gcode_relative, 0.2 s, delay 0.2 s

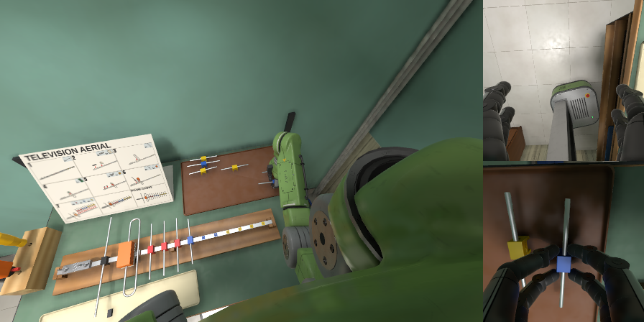R 398 -336 31, 1 0 -100, -98 20 -1, 9, tips 18 -12 147, 18 13 147, -18 13 147, -18 -14 146. L 19 541 135, 0 0 -100, 96 -28 0, 126, tips 18 74 147, 18 -74 147, -18 -74 147, -18 74 147. Base. Head -25 55. Camera 96 -30 761, 52 -24 -82, -42 -91 0

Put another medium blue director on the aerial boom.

T1 G91 G1 X0.1 Y-0.5 Z0.0 A0.0 B0.0 C0.0 S0.0
T1 M100 (thumb) 0.1 8.8 -3.7
T1 M100 (index) 0.0 -12.7 -5.7
T1 M100 (middle) 0.0 -12.0 -5.7
T1 M100 (ring) 0.0 11.7 -4.9
